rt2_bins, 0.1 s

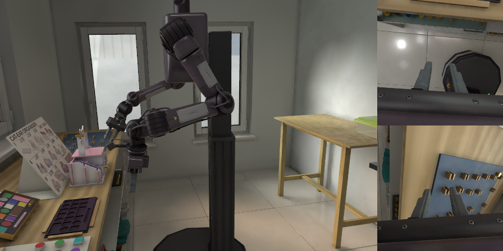R 515 -328 823, 52 8 -85, 74 45 49, 33. L 242 369 834, 17 3 -99, 17 -99 0, 29. Base. Camera 41 1260 1251, 0 -97 -22, -100 1 -3

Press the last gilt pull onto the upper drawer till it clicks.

0 134 112 128 112 129 147 179 128 128 128 128 128 128 188 128 128 128
